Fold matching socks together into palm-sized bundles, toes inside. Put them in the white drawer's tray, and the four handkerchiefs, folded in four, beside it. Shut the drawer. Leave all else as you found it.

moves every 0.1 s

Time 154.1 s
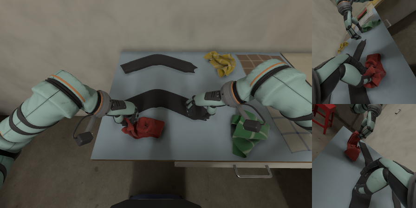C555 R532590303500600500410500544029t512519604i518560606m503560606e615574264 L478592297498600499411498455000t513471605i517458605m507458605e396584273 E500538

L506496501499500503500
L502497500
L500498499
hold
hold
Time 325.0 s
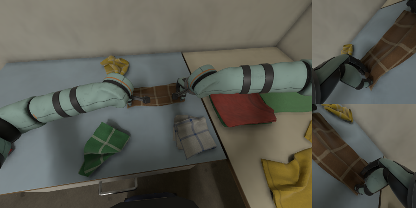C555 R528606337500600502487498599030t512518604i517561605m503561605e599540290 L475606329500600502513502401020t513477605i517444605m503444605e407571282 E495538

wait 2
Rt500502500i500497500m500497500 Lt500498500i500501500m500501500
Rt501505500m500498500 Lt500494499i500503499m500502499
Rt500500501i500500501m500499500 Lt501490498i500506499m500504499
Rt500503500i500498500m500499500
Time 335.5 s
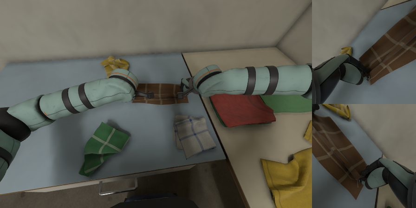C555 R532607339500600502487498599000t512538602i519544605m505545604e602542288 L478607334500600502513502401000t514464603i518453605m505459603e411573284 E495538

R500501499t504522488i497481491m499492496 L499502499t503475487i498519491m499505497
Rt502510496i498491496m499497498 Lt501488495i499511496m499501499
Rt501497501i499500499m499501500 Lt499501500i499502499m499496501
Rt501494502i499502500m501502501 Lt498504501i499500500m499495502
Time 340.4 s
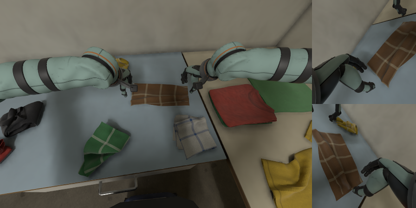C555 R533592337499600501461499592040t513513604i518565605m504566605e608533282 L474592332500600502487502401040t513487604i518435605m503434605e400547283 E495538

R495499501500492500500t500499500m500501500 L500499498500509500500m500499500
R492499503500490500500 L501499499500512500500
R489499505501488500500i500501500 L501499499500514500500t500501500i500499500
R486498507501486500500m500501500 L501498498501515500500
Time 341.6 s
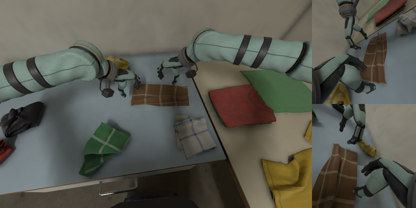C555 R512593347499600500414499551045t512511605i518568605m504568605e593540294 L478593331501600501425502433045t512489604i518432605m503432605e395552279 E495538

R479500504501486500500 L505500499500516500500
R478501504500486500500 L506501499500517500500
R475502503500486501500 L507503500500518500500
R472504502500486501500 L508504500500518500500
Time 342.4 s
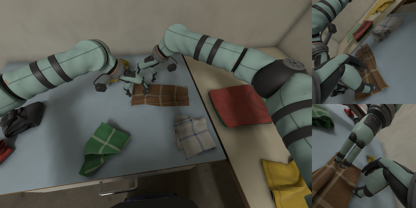C555 R490598351498600500401498510045t512510605i518568605m504569605e568551302 L484598331503600500402503480045t512490604i518432605m503432605e403560283 E495538

R484508500500490500500 L505507500501514500500
R490508499500493501500 L503509499501510500500
R495509499501495501500 L502510499500506500500
R499510499 L501510499500503501500
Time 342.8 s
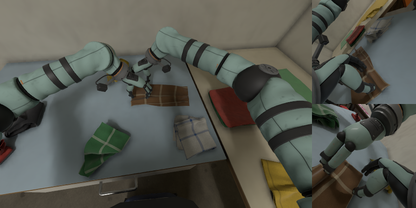C555 R485602351498600500400498497045t512510605i518568605m504569605e560555302 L485602332503600500400503496045t512490604i518432605m503432605e407563284 E495538

R500511499 L501510499
R500509498 L501509499
R501507498 L500508499
R501505499 L500506499
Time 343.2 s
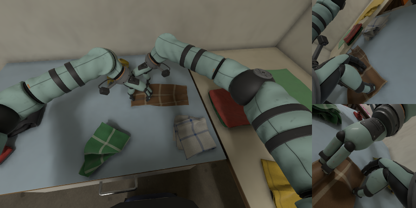C555 R485607351498600500400498497045t512510604i518568605m504569605e560558302 L486607332502600500400502497045t512490604i518432605m503432605e408566284 E495538

R501504499 L500503499
L500503499
hold
Rt501499500 Lt502501500
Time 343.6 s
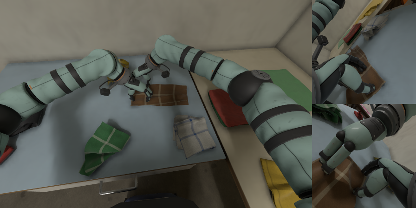C555 R485608352498600500400498497045t512510604i518568605m504569605e559558303 L486608332502600500400502497045t512490604i518432605m503432605e408566285 E495538

Rt502499500
Rt501501500i500499500m500498500 Lt501500500
R500502500t501505500i500497500 L499503500t501495500i500503500m500502500
R499502499t501512499i500493499m500496499 L498503499t501488499i500507499m500504499
R498502499t502521497i499487498m500494499e496500501 L497503499t502479497i500513499m500507499
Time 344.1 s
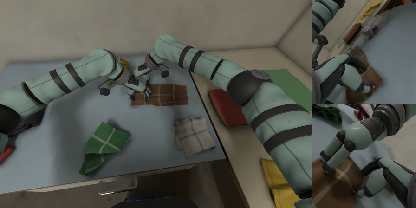C555 R484608352498600500400498497039t512513604i518564605m504566605e558558303 L485608332501600500400501497039t512486604i518436605m503434605e408566285 E495538

Rt503530492i499482496m500491498 Lt503470492i499519496m500510497
R498502500t503528491i499483496m500490498 L498502499t503472492i499518496m500511498
Rt502517495m500491499 L498501499t502484495m500509499
R499500498500500500500t500503500i500496500 L498500499t500498501i500505500
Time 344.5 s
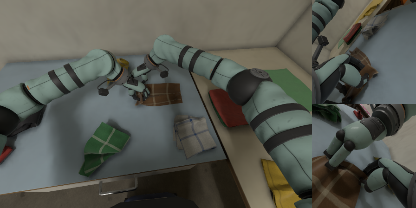C555 R483608352498600500400498497003t514537599i517550602m504556603e558557302 L484608332502600500400502497002t514462599i517450602m503446603e407566284 E495538

R499499498t500498502i500498501m500498501 L498500499t500502502i500502500m500502501
R499500498t499496502i501499501m500499501 L497500499t500505503i500500501m500499501
R498500498t499496502i501500501 L497501499t499510504i500497502m500498502
R498500498t499495502i501502501m500500501 L497501499t499513504i501494502m500497502
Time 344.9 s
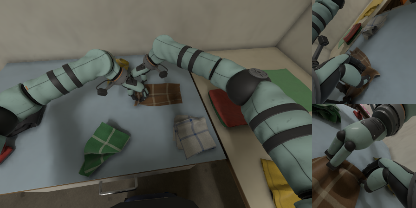C555 R483608352498600500400498497005t514533601i518548603m504554603e557557303 L484608332502600500400502497008t513468602i517449604m503446604e407566284 E495538

R498500499t499491504i500506503m500501502 L497501499t499509503i501497502m500500502
Rt499495503i500505502m500502502 L498502499t499507502i501497501
R499501499t500502500i500501500m500501500 L498502499t500503501i500500501m500502500
R499502499t501511497i500494498m500497499 L497503499t500498500i500501500
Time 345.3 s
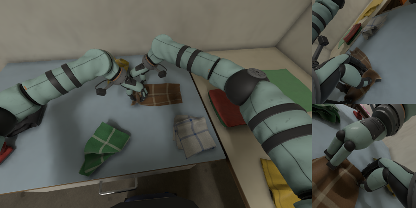C555 R482608352498600500400498497010t513531603i518551604m504555605e556557303 L483607332502600500400502497014t512473604i518447605m503446605e406566284 E495538

R498502499t502516494i500490497m500494498 L497503500t501489497i500507498m500504498
R498501499t503521490i499486494m500492497 L497503500t503480492i499514495m501507497
R498501499t503521489i499485494m500492497 L497503499t504473487i499518492m501510496
Rt503523488i499484493 L497501499t503478488i499515493
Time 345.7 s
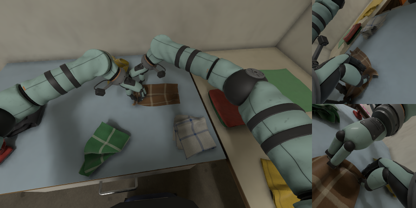C555 R481608352498600500400498497001t513536602i517548604m503550603e555557303 L482608332502600500400502497000t513464601i517452604m504451603e405566283 E495538

R499501499m500494498 L497501499i499516493
R498501499t503524487i499483492m501493497 L497502499t503478488m500507497
R497501498 L497502500t504478488i501517492m500508497
Ri498482492m501492497
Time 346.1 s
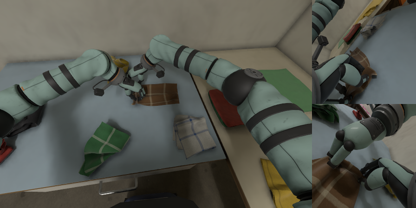C555 R480608352498600500400498497000t514536602i522547604m504550604e554557303 L481608332502600500400502497000t511463601i514451604m504451604e405566283 E495538

Rm500492497 Lt506478488i503518492
Ri495484493
Rt504525487i498482492
Rt505525486m500491496 Lt504477487i499518492m500509496
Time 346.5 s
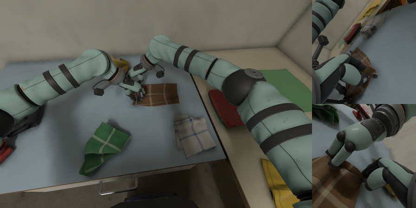C555 R480608352498600500400498497000t511536602i517548604m504550604e554557303 L481608332502600500400502497000t514463602i518452604m504451604e405566283 E495538

Ri500482491
Ri500481491
Lt502476487
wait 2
R501499500 L500499498i495517492
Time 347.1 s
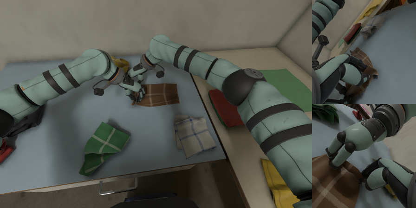C555 R480608352498600500400498497000t511536602i517548604m503550604e554557303 L481608332502600500400502497000t515464602i521453604m503452604e405566283 E495538

R502495499 L500495498t502475486m501509496
R502488499500499500500 L501488499500499500500
R502480498t506526486 L502480498i496519491
R502476497500499500500 L503476497500499500500
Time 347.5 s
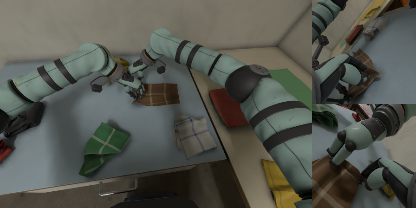C555 R480602351498600500400498496000t511536602i517548604m503550604e556555302 L481602331502600500400502496000t514463602i519452605m504452604e404563283 E495538

R502475497 L502476497500499500500
R502474497500499500500m501490496 L501476497
R501474496t506526485 L501474496
R501472494i500480490 L502472495500499500500
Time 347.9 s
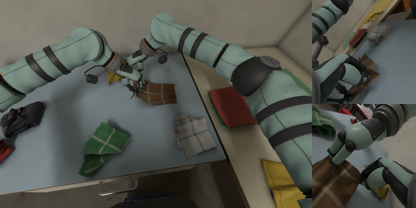C555 R481591350498600500400498495000t511536603i517548605m504550605e557549303 L482591330502600500400502495000t514463602i519452605m504452604e404557284 E495538

R501470493e501483501 L501471493
R501469492500499500500e501481500 L501469492
R501469491 L501469491
R501470490 L501470490
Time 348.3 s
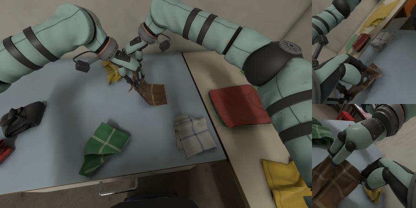C555 R481578347498600500400498494000t512536603i517548605m504550605e560541303 L482578327502600500400502494000t514463602i519452605m504452604e402550284 E495538

R500471489 L501471489500499500500
R501471487500499500500 L501472488
R501471485 L501471485500499500500
R500471482499499500500 L501471481499499500500e495480496
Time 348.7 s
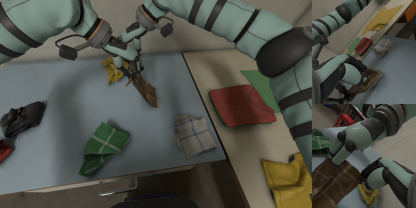C555 R481565341498600500400498493000t512536603i517548605m504550605e562534302 L482565321502600501400502493000t514463602i519452605m504452604e400542283 E495538

R500471478499498500500 L501471478499499500500
R500473476 L501473477
R501475475500499500500 L501475475500499500500
R501481475 L501480475
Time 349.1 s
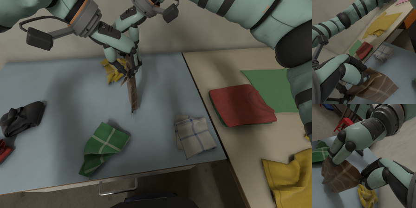C555 R481554331498600500400498491000t512536603i517548605m504550605e566527301 L482554311502600501400502491000t514463602i519452605m504452604e397533280 E495538

R500486475499498500500e505490497 L501486475499499500500
R500491475e507493497 L501491475
R500494473500499500500e508494497 L501494473499499500500
R501496470500499500500 L501496470
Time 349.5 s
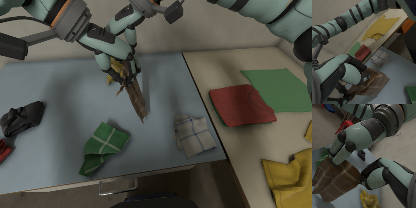C555 R481551320498600500401498490000t512536603i517548605m504550605e570523299 L482551300502600500401502489000t514463602i519452605m504452604e394530276 E495538

R501497468 L502496468500499500500
R500497468499499500500 L501497468
R500497469499498500500 L501497469
R500498471 L501497471499499500500
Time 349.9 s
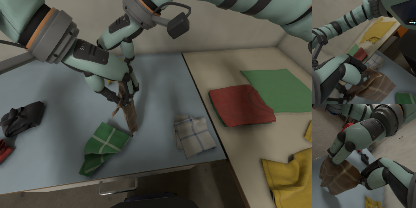C555 R480550306498600500401498488000t512536603i517548605m504550605e574521298 L483550287502600501401502488000t514463602i519452605m504452604e390527272 E495538

R500498474 L501497475
R501498480500499500500 L501498480
R501498486 L501499486
R500499492 L501499492
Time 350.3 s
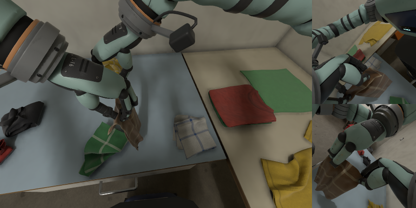C555 R480550299498600500401498487000t512536603i517548605m504550605e575519297 L483550279502600500401502487000t514463602i519452605m504452604e388524270 E495538

hold
hold
hold
hold
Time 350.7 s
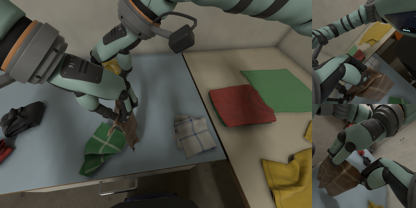C555 R480550299498600500401498487000t512536603i517548605m504550605e575519297 L483550279502600500401502487000t514463602i519452605m504452604e388524270 E495538

hold
hold
R501499499
hold
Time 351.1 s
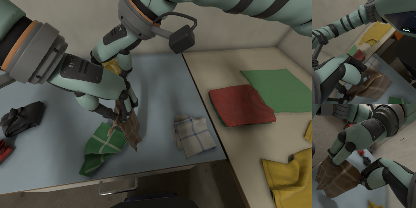C555 R480550299498600500401498487000t512536603i517548605m504550605e575519297 L483550279502600500401502487000t514463602i519452605m504452604e389524270 E495538

L501498499500499500500
hold
hold
R501503499 L501504498
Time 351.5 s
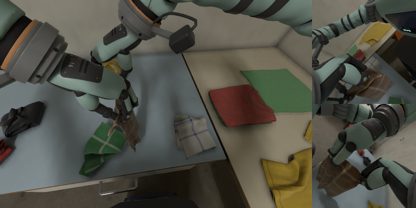C555 R480550299498600500401498487000t512536603i517548605m504550605e575519297 L483550279502600500401502486000t514463602i519452605m504452604e389524270 E495538

R502509499 L502510498
R503515499 L503515498
R504519499 L504518498
R506518499 L505517499
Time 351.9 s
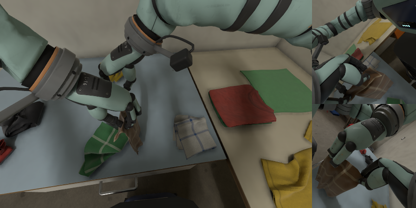C555 R482558298498600500401498487000t512536603i517548605m504550605e577523298 L484558279502600500401502486000t514463602i519452605m504452604e389527271 E495538

R507514499 L507514499
R510510500e509506499 L510511499501500500500
R514508500e513505497 L514509500
R516507501 L517507501
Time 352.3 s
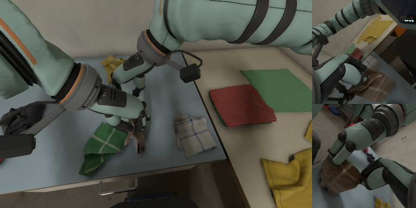C555 R487563299498600500401498487000t512536603i517548605m504550605e582525297 L489563279502600500401502487000t514463602i519452605m504452604e392530275 E495538

R517507502 L517507502
R516508502 L516508501
R514509501 L514508501
R513509501 L513509501
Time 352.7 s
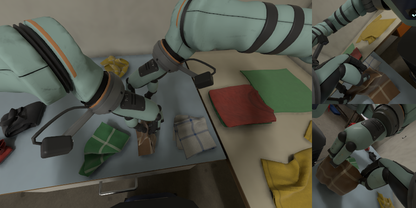C555 R493567300498600500401498487000t512536603i517548605m504550605e588529295 L496567280502600500401502486000t514463602i519452605m504452604e398532281 E495538

R513510501 L513510500
R513510500 L513510500
R513510501 L512510501
R512511501 L512511500
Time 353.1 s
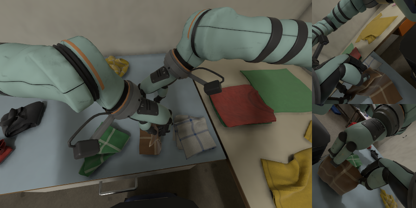C555 R499572301498600500401498487000t512536603i517548605m504550605e593532293 L501573281502600500401502486000t514463602i519452605m504452604e404535285 E495538

R511511501 L512512500
R511512501 L512512501
R512514501 L512513501
R513515500 L512515500
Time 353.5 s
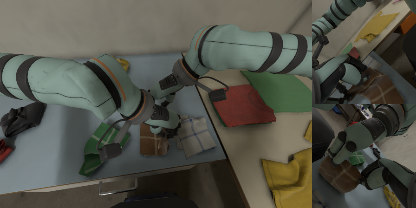C555 R504579301498600500401498487000t512536603i517548605m504550605e598536290 L507579282502600500401502486000t514463602i519452605m504452604e409540288 E495538

R513516500 L512516500
R512516501 L512515501
R510514501 L511514500
R507510500 L507510500
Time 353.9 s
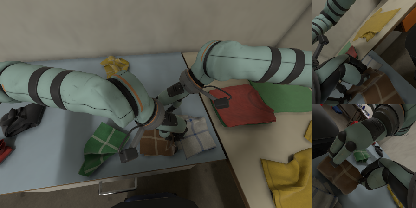C555 R509586302498600500401498487000t512536603i517548605m504550605e602540288 L512586282502600500401502486000t514463602i519452605m504452604e415545290 E495538

R504506499 L504506499
R501502499 L502503499
L500500499
hold
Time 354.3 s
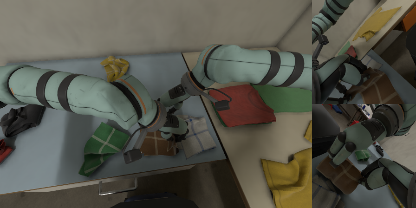C555 R510587302498600500401498487000t512536603i517548605m504550605e604541287 L513588282502600500401502486000t514463602i519452605m504452604e416547291 E495538

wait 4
R499498499
hold
hold
R496501499 L497500499
R493503499 L494502499
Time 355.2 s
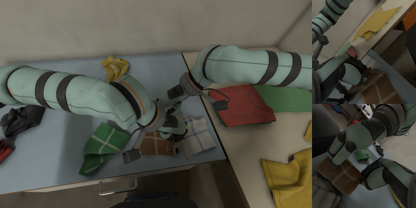C555 R509588302498600500401498487000t512536603i517548605m504550605e603541288 L512588283502600500401502486000t514463602i519452605m504452604e415547291 E495538

R490505500 L490505499
R488506500 L488507499
R488507499 L487507499
R489507499 L488507499
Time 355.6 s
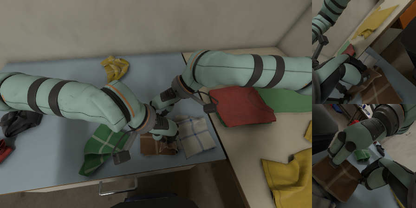C555 R504592302498600500401498487000t512536603i517548605m504550605e599544291 L507592283503600500401503486000t514463602i519452605m504452604e410550288 E495538

R489506499 L490507499
R490506499e490504506 L491507499
R491507500e492504505 L491507499
R491508500e491506505 L491508499
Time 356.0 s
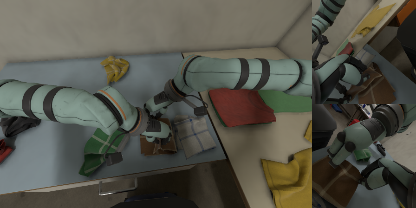C555 R500595303498600500401498487000t512536603i517548605m504550605e595545293 L503595283502600500401502486000t514463602i519452605m504452604e406552286 E495538

R492508500 L492508499
R493507499 L492507499
R493507499 L493507499
R493507500 L493508500
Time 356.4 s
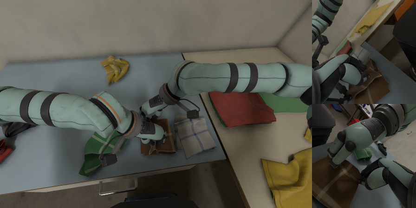C555 R497599303498600500401498487000t512536603i517548605m504550605e592548295 L499599283502600500401502487000t514463602i519452605m504452604e402555284 E495538

R493507500 L494508500
R494507499 L495507499
R496507499 L496507499
R498506499 L497506499
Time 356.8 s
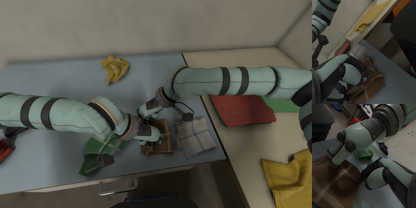C555 R495603303498600500401498487000t512536603i517548605m504550605e590551296 L497603283502600500401502486000t514463602i519452605m504452604e400558282 E495538

R498506499 L498506499
R499506499 L499506498
R499504499 L500505499
R499502499 L500503499
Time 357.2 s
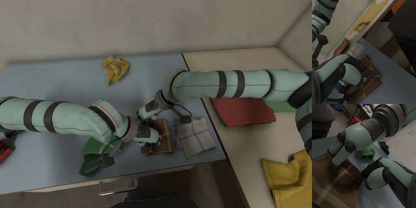C555 R494606303498600500401498487000t512536603i517548605m504550605e589553296 L497606284502600500401502486000t514463602i519452605m504452604e399560281 E495538

R500501499
hold
hold
R500500499 L500500499
R500502499t504521490i499484493m500492497 L500502499t502481490i498516493m500507497
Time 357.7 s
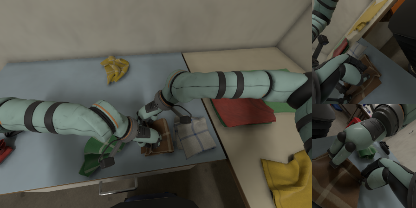C555 R494606303498600500401498487000t512536603i517548605m504550605e589553296 L497607284502600500401502486000t514463602i519452605m504452604e399561281 E495538

Rt503516493i499487495m500494497 Lt501485493i498513495m499506498
Rt503512495i500490496m500495498 Lt500488495i497510496m499505498
Rt503510496i502491497m500496498 Lt499490496i494507497m500504498
Rt503508498i502493498m500497499 Lt500493498i497506498m500503499
